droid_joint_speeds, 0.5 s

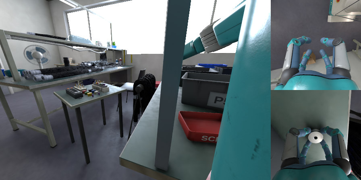R joints 50 83 -72 43 112 -71 12, 392 -739 15, 1 0 -100, 71 -70 0, 38, tips 0 -27 123, 24 0 123, 0 25 124, -26 0 124. L joints 90 50 -66 100 -83 96 -67, 464 155 193, 0 0 -100, -73 -69 0, 38, tips 0 26 123, 25 0 123, 0 -26 123, -25 0 123. Torso joints 360. Base. Head -50 18. Camera 138 -71 235, 61 -73 -31, -76 -64 0

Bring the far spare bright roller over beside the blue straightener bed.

[0.03, 0.06, 0.01, 0.07, -0.02, -0.04, 0.04, 0.86, 0.000, 0.030, -0.014, -0.038, 0.000, -0.020, 0.000, -0.043, -0.023, 0.045, 0.000, -0.023, 0.00, 0.00, 0.00, 0.00, 0.00, 0.00, 0.00, 0.70, 0.000, 0.000, 0.000, 0.000, 0.000, 0.000, 0.000, 0.000, 0.000, 0.000, 0.000, 0.000, 0.000, 0.000, 0.000, 0.000, 0.00, 0.00]
